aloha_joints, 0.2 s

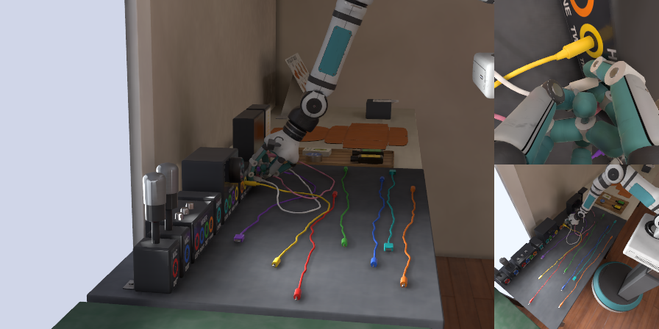R joints -1 61 98 -7 -14 78, 707 18 39, 56 4 -83, 30 -94 16, 20, tips 0 15 124, 24 -7 151, 14 13 148, 16 -11 102, 23 8 79. Torso joints 813. Base. Camera 360 1984 519, 19 -96 -21, -98 -19 0
[-0.015, 1.073, 1.715, -0.120, -0.243, 1.353, 0.12, 0.000, 0.015, 0.124, 0.024, -0.007, 0.151, 0.014, 0.013, 0.148, 0.016, -0.011, 0.102, 0.023, 0.008, 0.079, 0.813, 0.000, 0.000, 0.000]

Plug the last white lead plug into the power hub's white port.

[-0.015, 1.068, 1.730, -0.112, -0.253, 1.346, 0.17, 0.000, 0.028, 0.100, 0.023, 0.001, 0.149, 0.015, 0.006, 0.145, 0.013, -0.017, 0.094, 0.019, 0.006, 0.093, 0.813, 0.000, 0.000, 0.000]
